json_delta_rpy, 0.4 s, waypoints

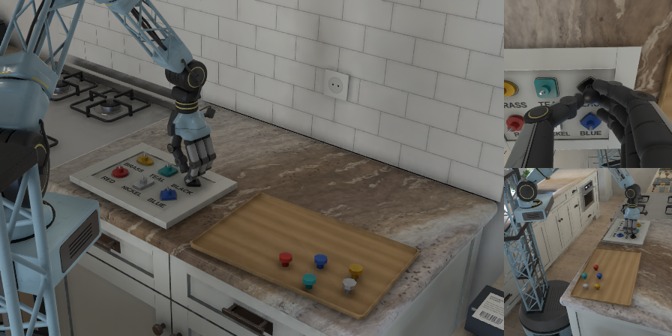R 752 -70 981, 0 -1 -100, -44 -90 1, 21, tips 0 -17 173, 30 16 174, 0 27 178, -30 29 178. Camera -864 -718 1913, 85 25 -47, 29 -96 2

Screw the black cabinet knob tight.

{"arm": {"position": {"x": 7.0, "y": 1.5, "z": -0.4}, "rotation": {"roll": -0.2, "pitch": 0.0, "yaw": -41.8}, "grip": 0.04, "thumb": {"thumb_x": 0.0, "thumb_y": 27.4, "thumb_z": -15.5}, "index": {"index_x": 0.0, "index_y": -15.9, "index_z": -7.1}, "middle": {"middle_x": 0.0, "middle_y": -19.9, "middle_z": -6.5}, "ring": {"ring_x": 0.0, "ring_y": 0.3, "ring_z": 0.1}}}
